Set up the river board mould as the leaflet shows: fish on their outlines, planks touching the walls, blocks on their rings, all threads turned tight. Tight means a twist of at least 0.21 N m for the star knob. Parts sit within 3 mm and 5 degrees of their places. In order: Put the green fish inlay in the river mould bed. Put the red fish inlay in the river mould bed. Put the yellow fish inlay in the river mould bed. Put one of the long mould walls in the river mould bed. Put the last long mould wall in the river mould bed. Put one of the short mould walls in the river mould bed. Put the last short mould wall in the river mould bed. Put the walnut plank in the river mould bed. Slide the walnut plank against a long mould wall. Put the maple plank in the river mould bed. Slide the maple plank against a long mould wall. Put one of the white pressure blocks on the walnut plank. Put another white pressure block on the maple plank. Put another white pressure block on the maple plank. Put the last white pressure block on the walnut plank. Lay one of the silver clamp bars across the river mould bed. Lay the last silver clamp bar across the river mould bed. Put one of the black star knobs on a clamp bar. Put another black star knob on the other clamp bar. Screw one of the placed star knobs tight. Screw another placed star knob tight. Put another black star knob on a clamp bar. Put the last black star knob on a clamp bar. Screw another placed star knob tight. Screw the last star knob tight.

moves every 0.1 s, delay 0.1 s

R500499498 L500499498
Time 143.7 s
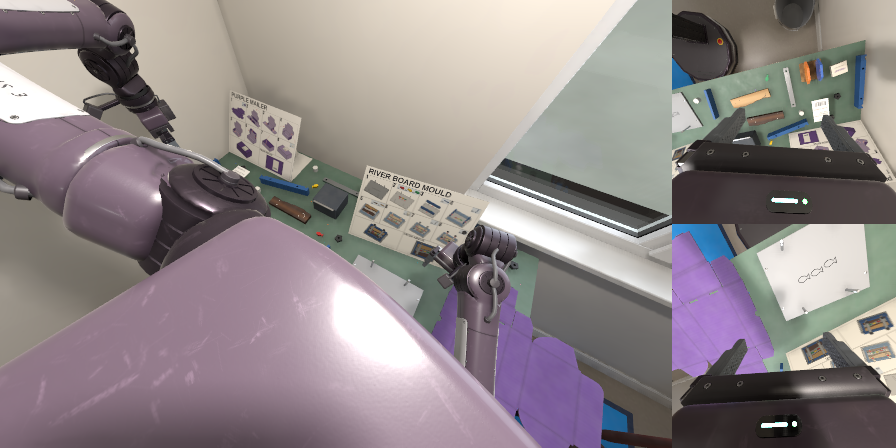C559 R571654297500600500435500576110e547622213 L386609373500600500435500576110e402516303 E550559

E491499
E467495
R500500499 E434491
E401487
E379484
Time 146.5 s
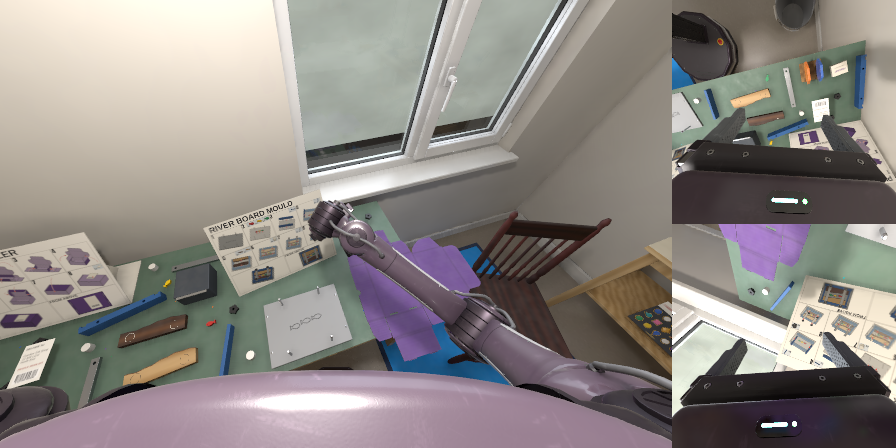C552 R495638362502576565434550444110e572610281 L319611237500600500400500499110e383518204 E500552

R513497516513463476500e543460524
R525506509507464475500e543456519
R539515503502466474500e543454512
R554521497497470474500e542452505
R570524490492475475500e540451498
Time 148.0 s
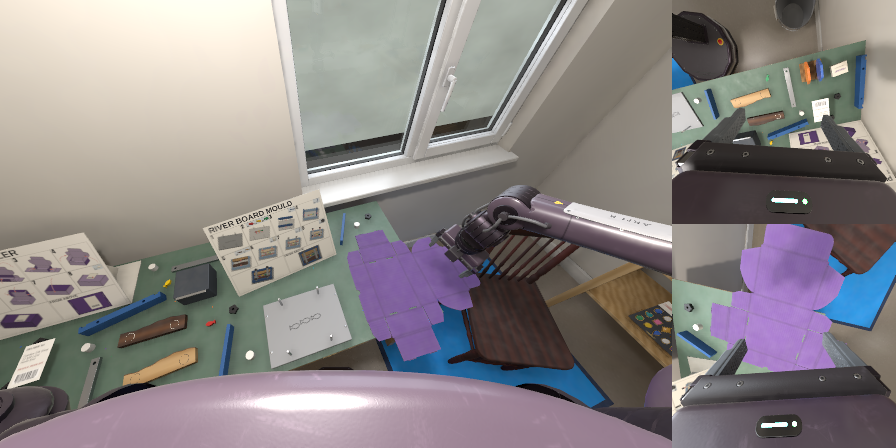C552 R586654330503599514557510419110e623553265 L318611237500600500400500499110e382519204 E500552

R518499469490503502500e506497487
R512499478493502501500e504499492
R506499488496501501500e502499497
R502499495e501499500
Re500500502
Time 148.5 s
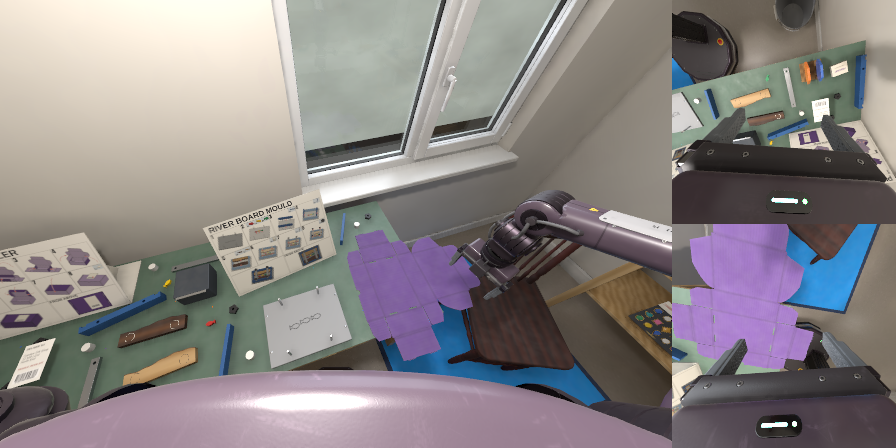C552 R593653318500600500554500416110e625552260 L318611238500600500400500499110e382518205 E500552

hold
hold
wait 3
R502500498
hold
R501499499
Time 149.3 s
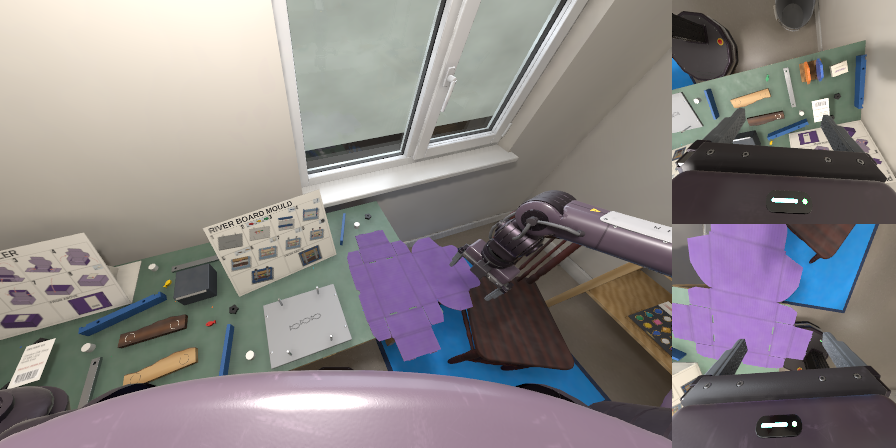C552 R593654318500600500554500416110e625552260 L318611237500600500400500499110e382519204 E500552

hold
hold
L503503501500501500500
L509512506500504498500
L517524514499509496500e491513505
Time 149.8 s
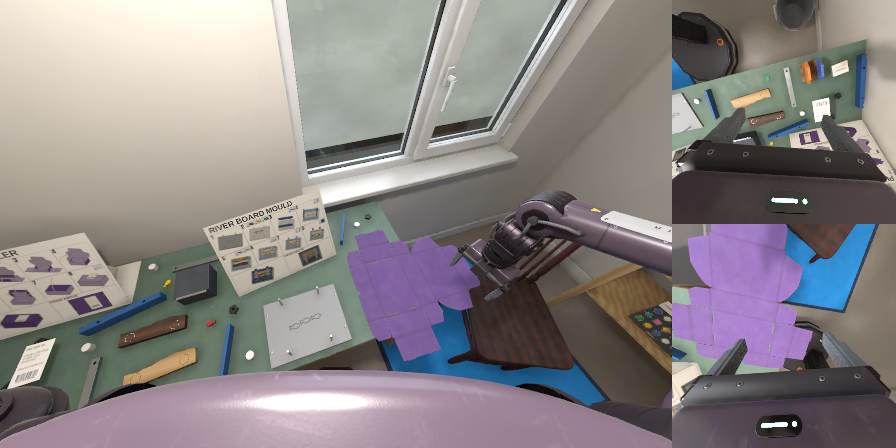C552 R593653318500600500554500416110e625552260 L319614239501600500400501502110e381519205 E500552

L526535523498514494500e487521507
L535543531498518493500e485525510
L544547538498523492500e483529515
L554548545499528492500e482532520
L562545550500532493500e483534525
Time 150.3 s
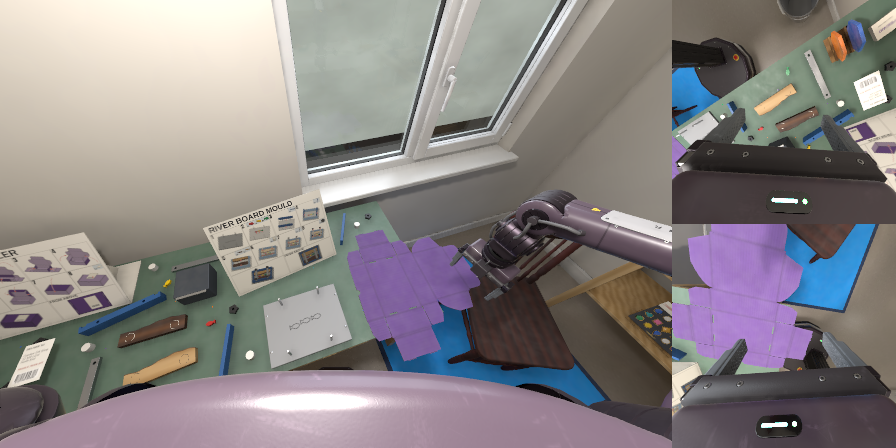C552 R593653318500600500554500416110e626552260 L340637258514599493409515539110e373534211 E500552

L569539553501536494500e485534529
L574531554503539495500e488534537
L576523554504541496500e490531542
L574514550505541498500e494526545
L570506546507541500500
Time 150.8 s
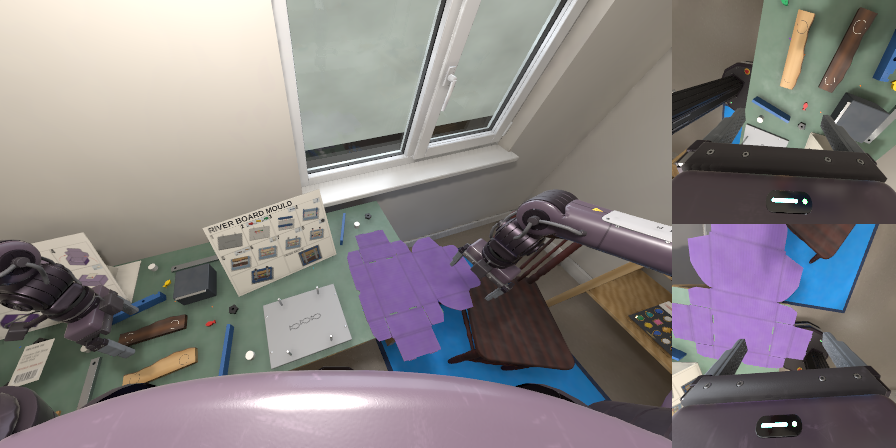C552 R593653318500600500554500416110e625552259 L379653287514598487462518591110e366550231 E500552

L565500539508539501500
L558495533508535502500
L550492527508531503500e505507538
L541491521508527503500e506500533
L531491516507522503500
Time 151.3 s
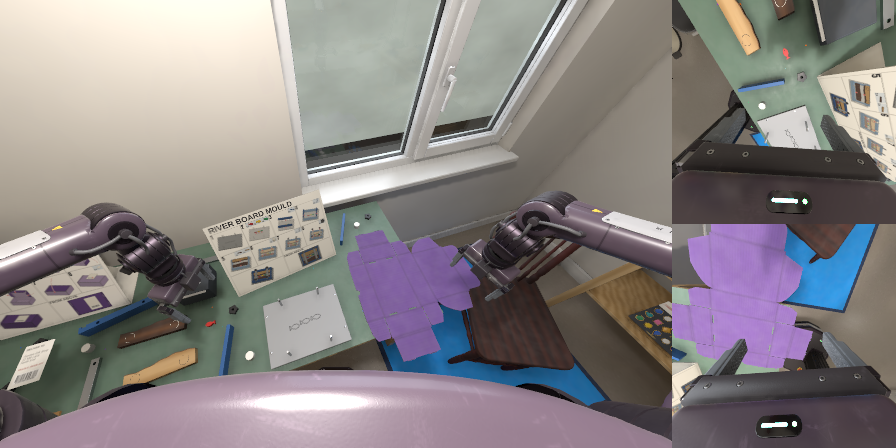C552 R593654317500600500554500416110e625552259 L409651305503600496525503597110e368556251 E500552

L521494509504515502500
L512495505502508501500
L504498502501503501500
L500500500501501500500
hold
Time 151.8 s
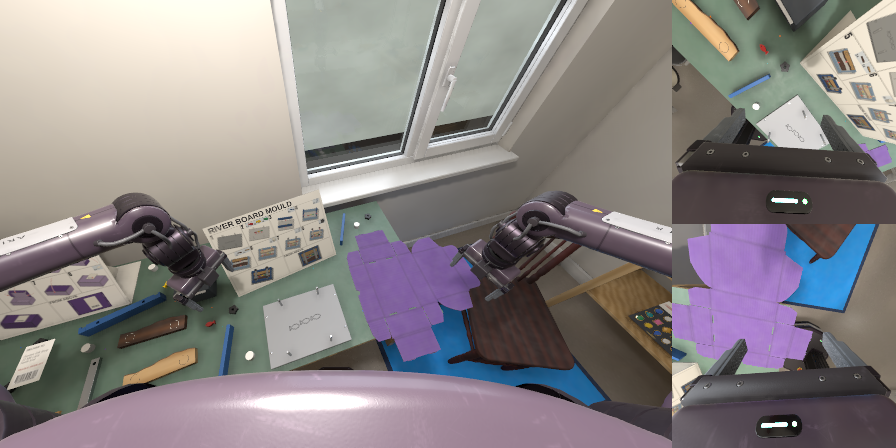C552 R593654317500600500554500416110e625552259 L415649309500600500540500592110e369557256 E500552

L500499498
L500499499500500500460
L498496501500502500460
L494490504500505500460
L485478511500514500500
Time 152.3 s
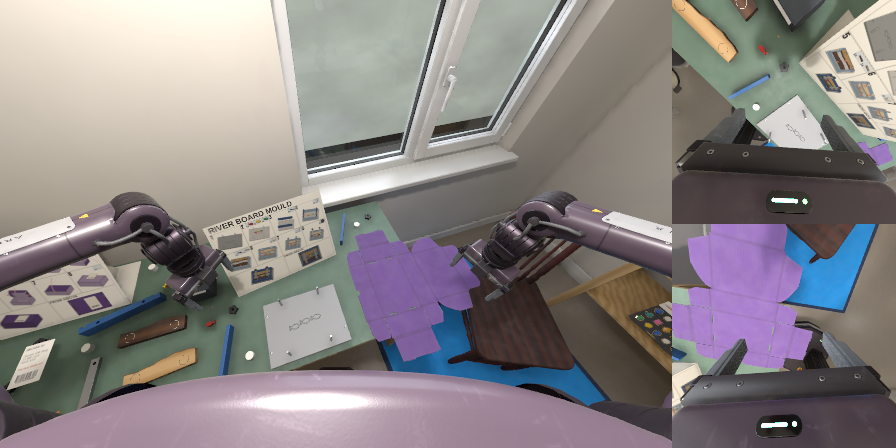C552 R593654317500600500554500416110e625552259 L414647310500600500543500590109e369556256 E500552

L476466518500523500500
L472466521500526500460
L472471522500527500460
L475478521500525500500
L478487518500522500500
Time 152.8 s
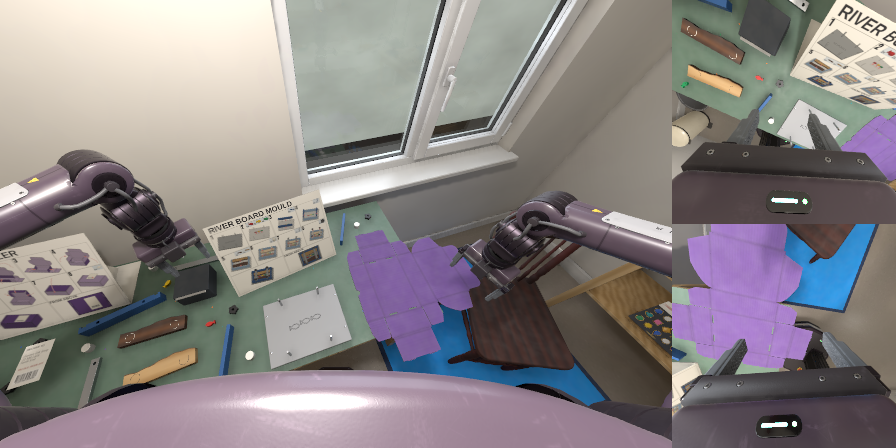C552 R593654317500600500554500416110e625552259 L400632321501600500579500561057e369552256 E500552

Re500500503 L482494514500518500500e503487509
L489498507500511500500e503490507
L495499503501505501500e503494506
hold
L500499499
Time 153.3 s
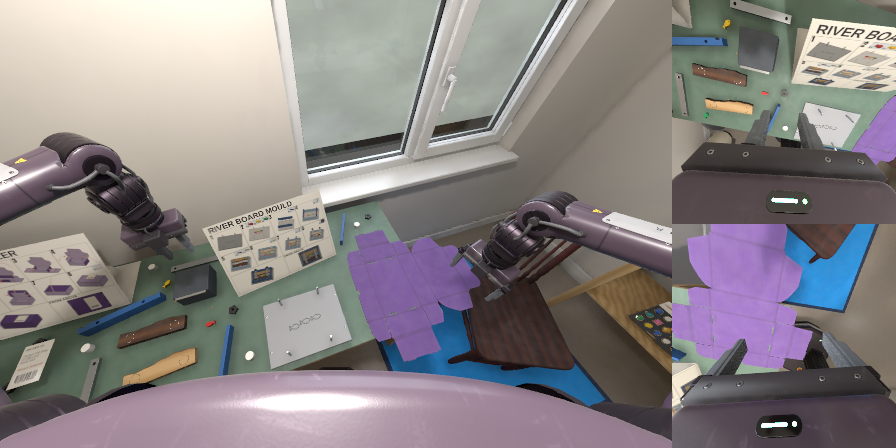C552 R593653317500600500554500416110e625552258 L394630325500600500589500545040e370547258 E500552

hold
R500500499
hold
L500499499
L500499498
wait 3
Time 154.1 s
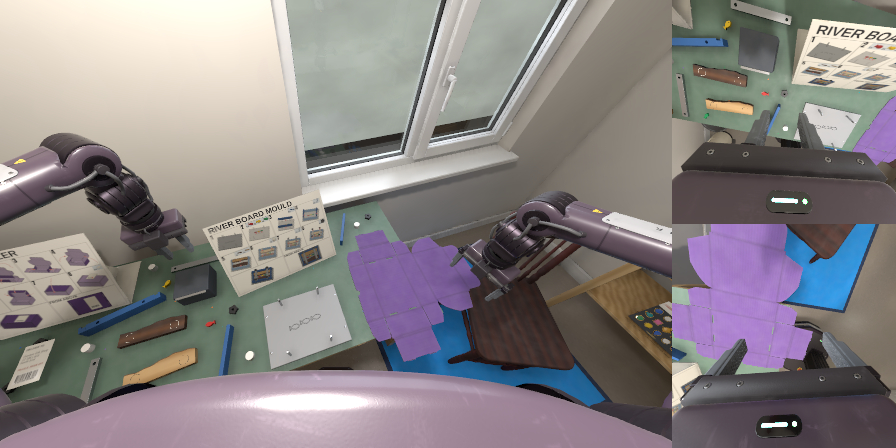C552 R593654317500600500554500416110e625553259 L394630325500600500589500545040e370548258 E500552

R500500499
R500504499e499502504 L500503499e501504503
R500510499e499508504 L500510499e501511503
R500516499e499515504 L500516498e501516503
R500520499e499517505 L501520499e501517503
R500521499e499518504 L501521499e501517503
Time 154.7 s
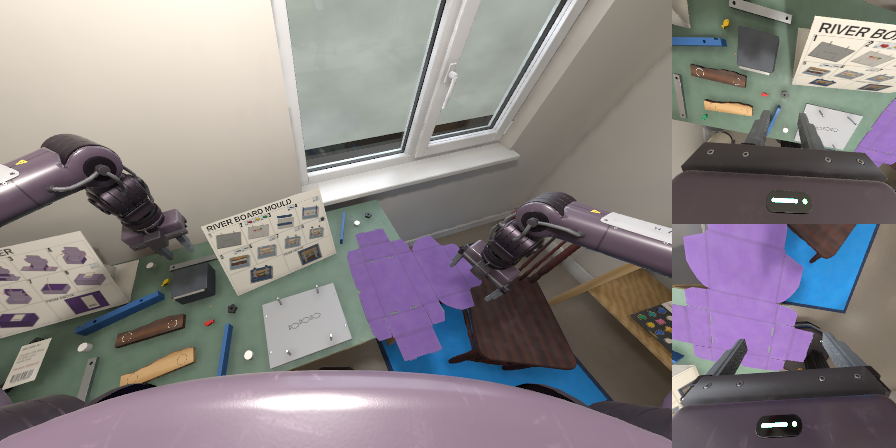C552 R593655317500600500554500416110e625553259 L394631325500600500589500545040e370549258 E500552

R500520499e499519504 L500520499e501519503
R500519498e499519503 L500518499e501519503
R500517499e499519503 L500517498e501518503
R500516499e499518503 L500517498e501517503
R500515499e499515503 L500515498e501516502
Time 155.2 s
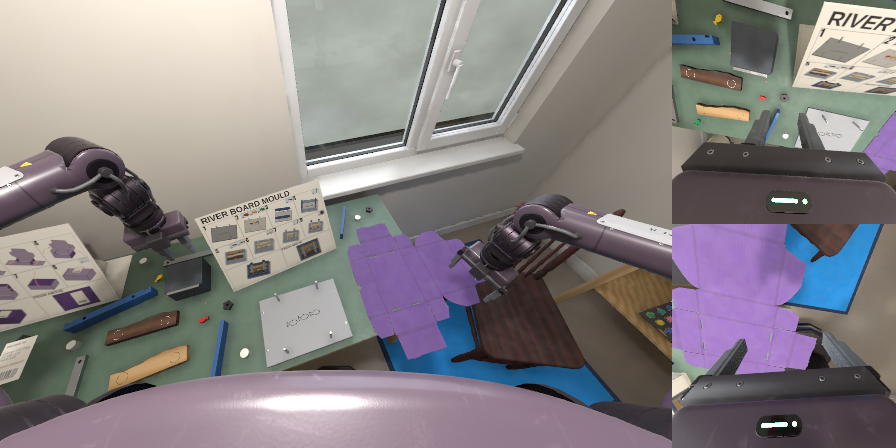C552 R593656317500600500554500416110e625553260 L395632325500600500589500545040e370549258 E500552

R500515499e499516503 L500515499e501516503
R500514499e499517502 L500514499e501516502
R501517498e499518502 L500517499e501517503
R500517499e499518503 L500517499e501518503
R500518499e499518503 L500518499e501518503
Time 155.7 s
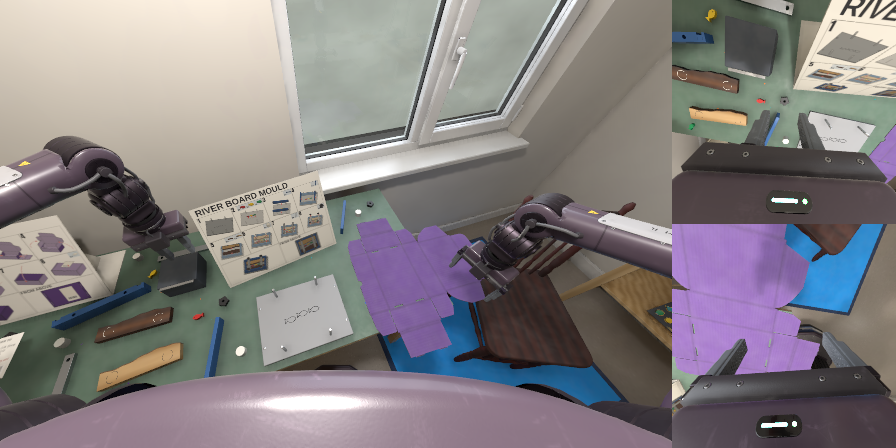C552 R593655317500600500554500416110e625553260 L394632325500600500589500545040e370549258 E500552

R500517499e499518503 L500517498e501517502
R500518499e499519503 L500518498e501518503
R500517499e499518503 L500517499e501517503
R500514499e499515502 L500514499e501515502
R500515499e499517503 L500516499e501517503
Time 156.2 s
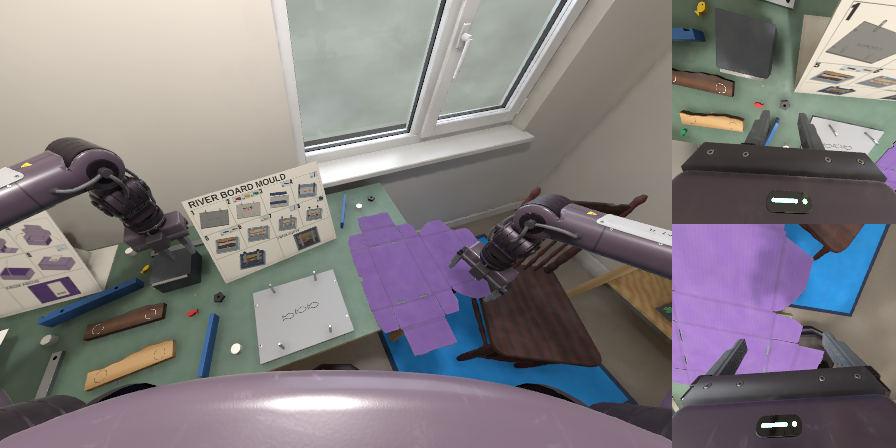C552 R593656317500600500554500416110e625553260 L394632325500600500589500545040e370549258 E500552

R500516499e499518502 L500516499e501517503
R500513499e499516502 L500512499e502514503
R500507499e500512501 L500507499e501512502
hold
hold
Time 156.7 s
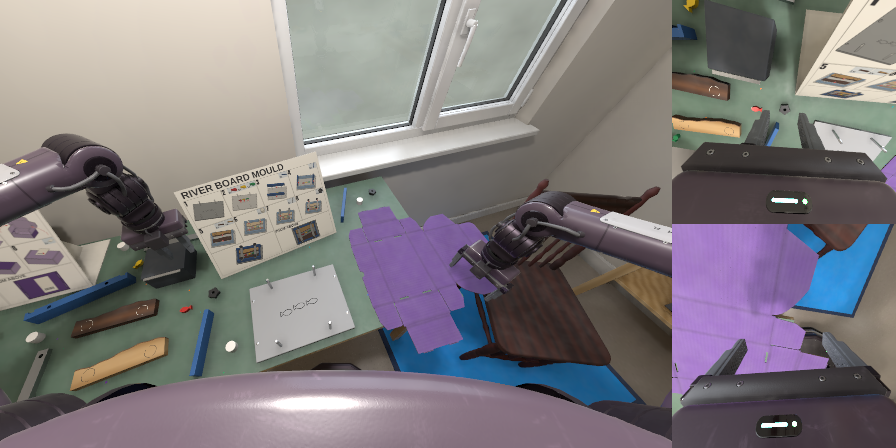C552 R593653317500600500554500416110e625552259 L394630325500600500589500545040e370547257 E500552

hold
L500500499
hold
R502497502
R505491507
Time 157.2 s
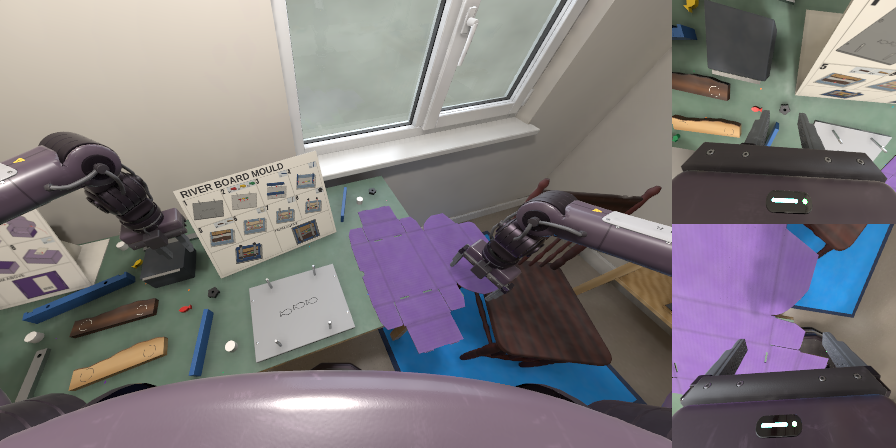C552 R593653318500600500554500416110e625551259 L394630325500600500589500545040e370547258 E500552

R509483515
R514476522
R514478522
R509487514
R504495507
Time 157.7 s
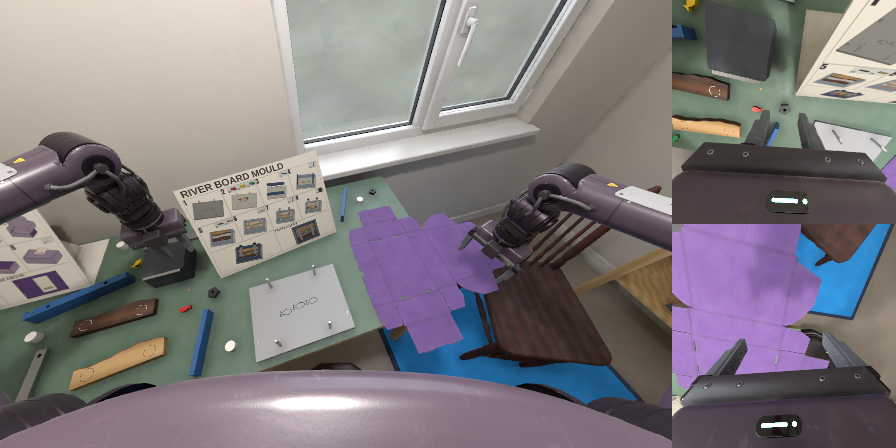C552 R599644327500600500554500416110e624549262 L394630325500600500589500545040e370547258 E500552

R502498502
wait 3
R500500499
hold
R499500499
hold
hold
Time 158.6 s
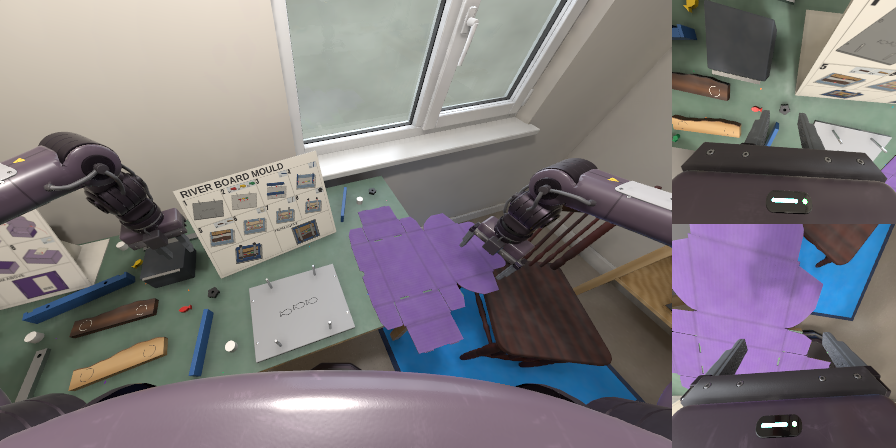C552 R599643328500600500554500416110e624549263 L394630325500600500589500545040e370547258 E500552

hold
R496500499
R489500499
R476499499
R465499499
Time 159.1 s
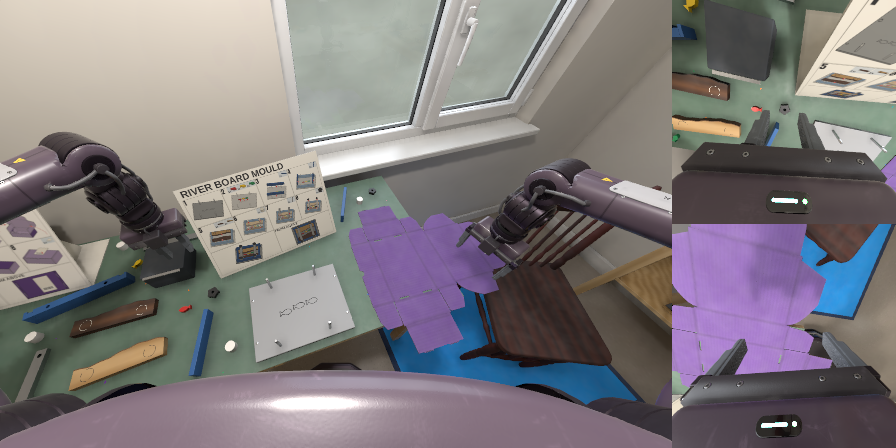C552 R594643328500600500554500416110e623549265 L394630325500600500589500545040e369547258 E500552

R463500498
R467500498
R479499499e493497513
R490499499500500500500e495496509
R496499499
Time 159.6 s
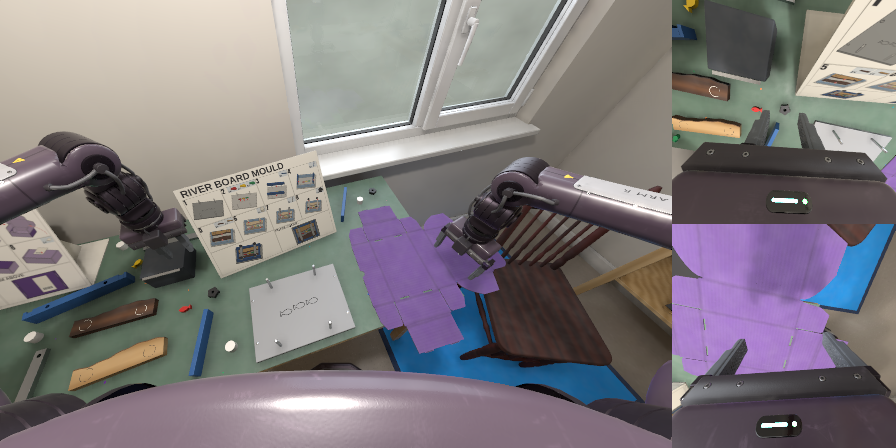C552 R580643328500600500554500416110e620548272 L394630325500600500589500545040e370547257 E500552

hold
hold
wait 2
B498499504
B493497517
B487495535
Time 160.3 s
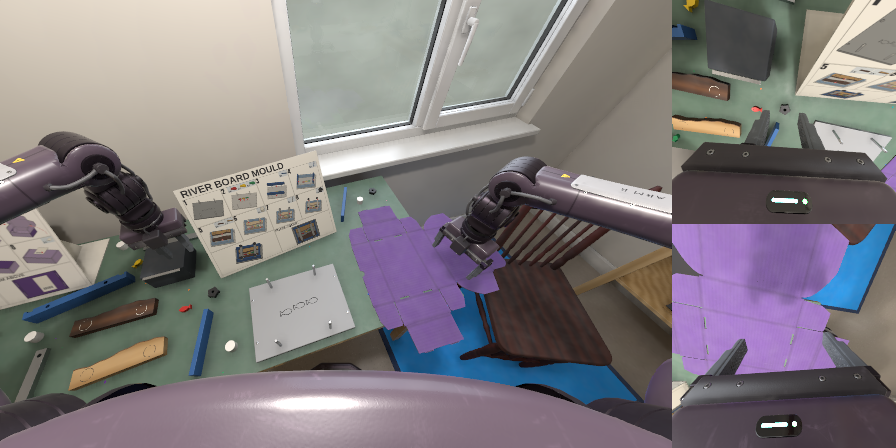C552 R579643328500600500554500416110e619548272 L394630325500600500589500545040e370547255 E500552

B482492550
B478490559
B476489563
B476490561
B480491553
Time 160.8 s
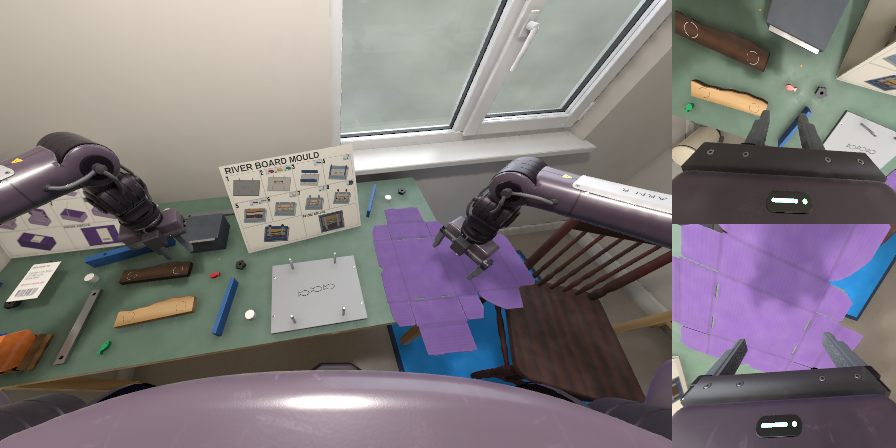C552 R579643328500600500554500416110e619548274 L394630325500600500589500545040e370547253 E500552

B485493540
B492496523
hold
hold
hold
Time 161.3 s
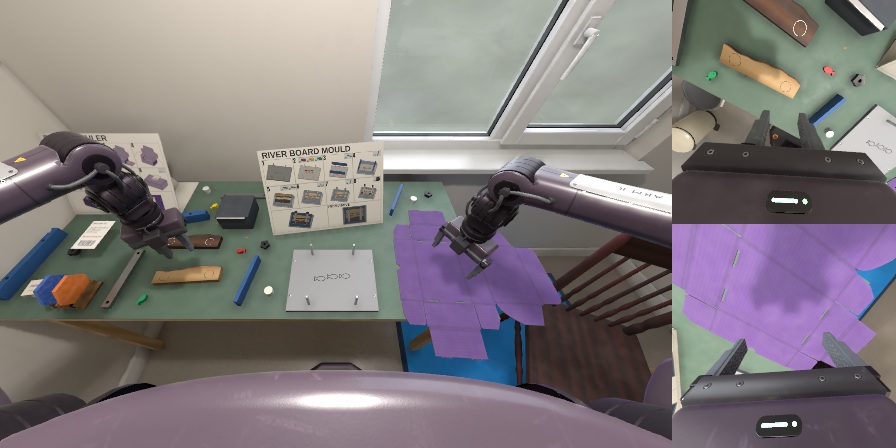C552 R579643329500600500554500416110e619548273 L394630326500600500589500545040e370547259 E500552

hold
hold
hold
hold
hold
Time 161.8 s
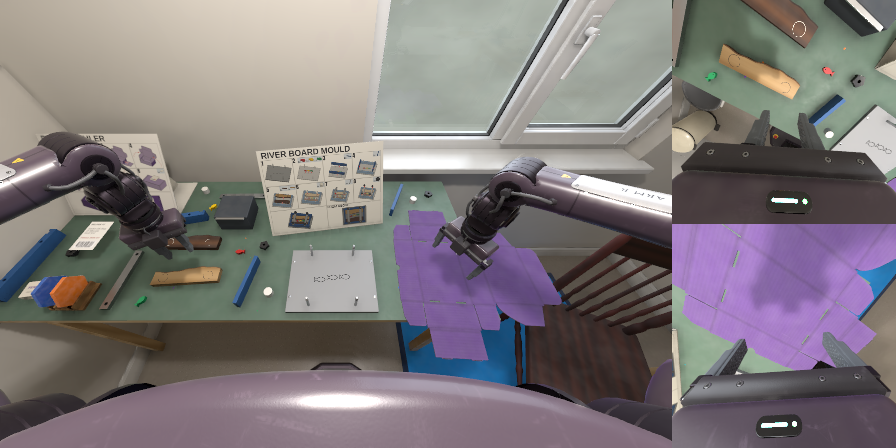C552 R579643328500600500554500416110e619548272 L394630325500600500589500545040e370547258 E500552

hold
hold
R505499498 L497499497500502500487
R511498499 L491500495500506500500
R523499499 L478505490500514500500
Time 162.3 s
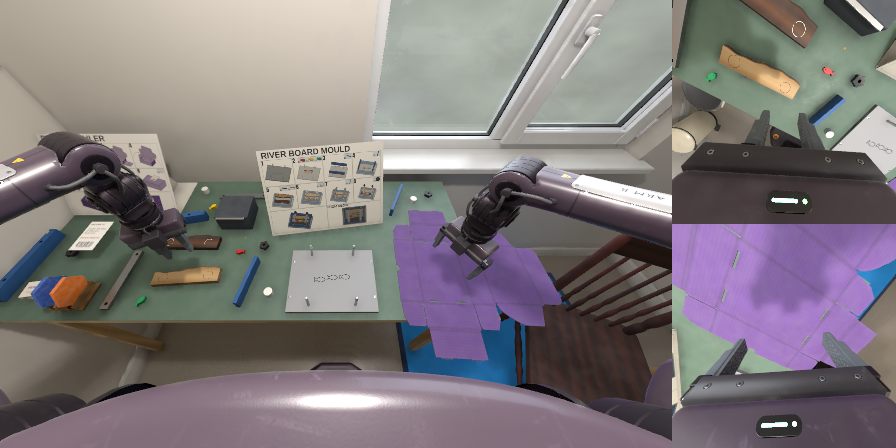C552 R581643328500600500554500416110e620548271 L393630325500600500590500543040e369548256 E500552

R534499499 L464513484500522500500
R536499499 L453524479500529500500
R531499499 L446534476500534500500
R520499500 L443538476501535500500
R510499500 L445539477501534500500
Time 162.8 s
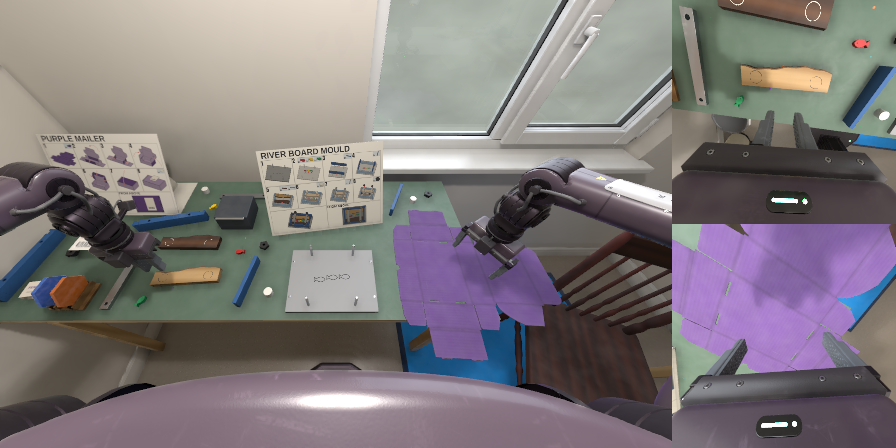C552 R597643328500600500554500416110e623549264 L370642315500600500600500495027e367552244 E500552

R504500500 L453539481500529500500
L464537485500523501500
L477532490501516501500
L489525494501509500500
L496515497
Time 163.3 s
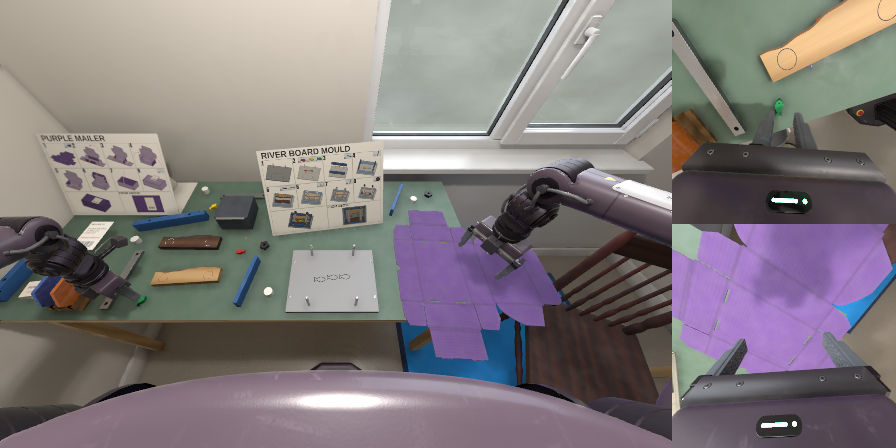C552 R599643329500600500554500416110e624549264 L350663307500600500588500453027e367555246 E500552

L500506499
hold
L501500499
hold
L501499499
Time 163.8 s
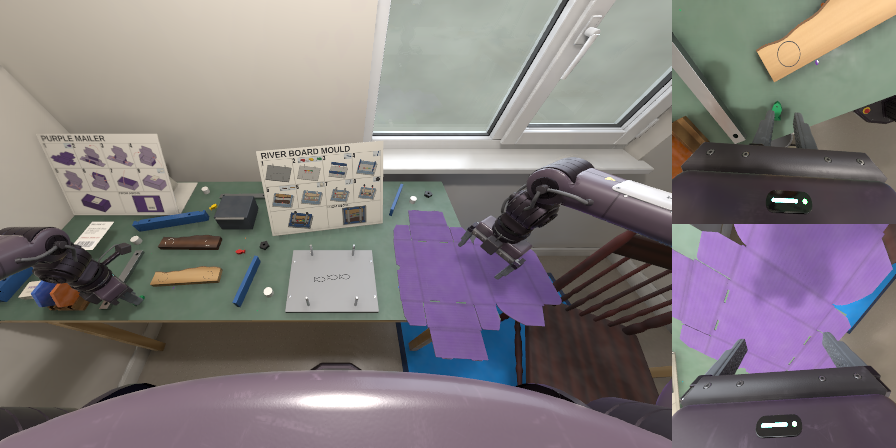C552 R598643329500600500554500416110e624549264 L349666307500600500588500452027e367555247 E500552

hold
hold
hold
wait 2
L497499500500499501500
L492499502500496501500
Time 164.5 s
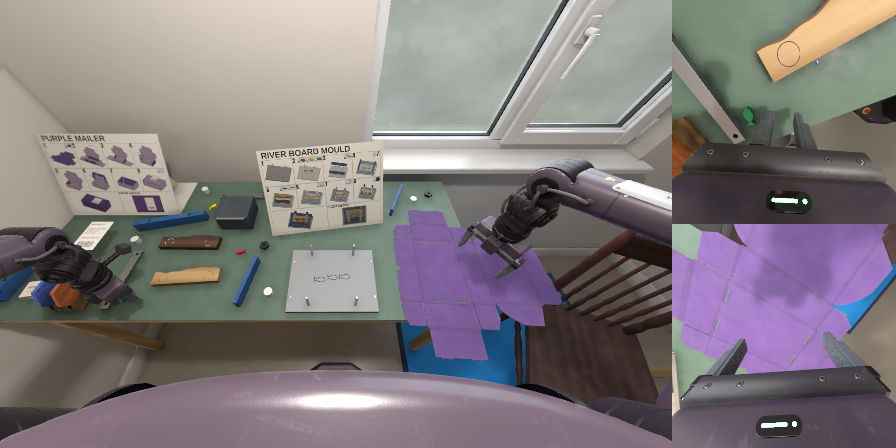C552 R598643329500600500554500416110e624549264 L349666307500600500588500452027e367555247 E500552

L484499505500491500500
L476499507500488500500
L475499508500487500500
L478498507500489500500
L485498504501493500500
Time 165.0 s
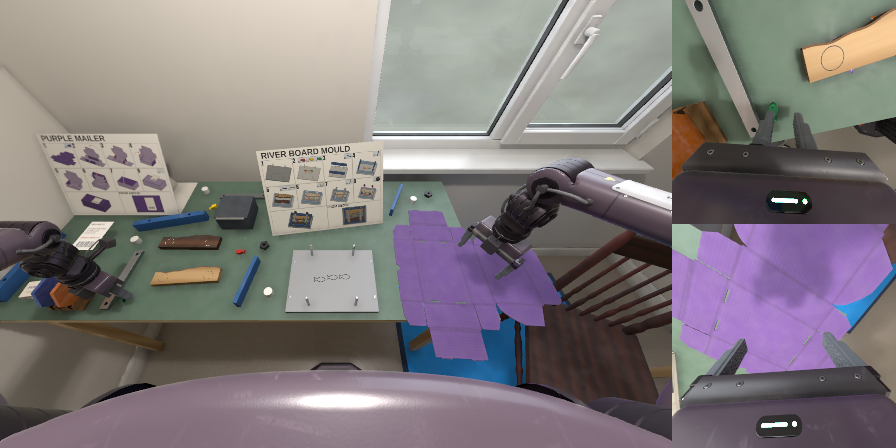C552 R598643329500600500554500416110e624549264 L337666310500600500596500471027e369556255 E500552

L493499501501496501500
L498499500
hold
L500499499500500500500
L501499499
